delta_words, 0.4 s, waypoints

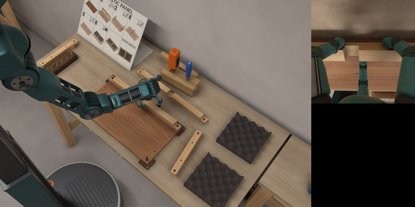R -46 1315 855, -3 100 0, 32 1 -95, 64, tips 0 -53 153, 47 27 152, -12 7 154. Base. Camera 1351, 0 84 55, 100 0 0

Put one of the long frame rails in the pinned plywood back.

R down 2 tipaway 0 open 5t500488500i510506500m495503500
